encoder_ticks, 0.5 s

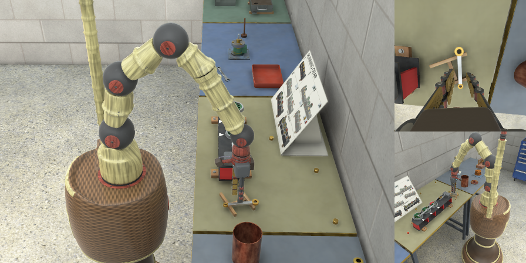R joints 16 9 31 111 1 29 -15, 465 -118 71, 0 0 -100, -1 -100 0, 32. Torso joints 234. Base. Camera 135 -1421 1345, 11 80 -59, 99 -14 -1
2225,2150,2396,3316,2054,2373,1875,32,234,0,0,2048

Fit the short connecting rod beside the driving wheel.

2224,2155,2400,3315,2054,2365,1876,33,234,0,0,2048
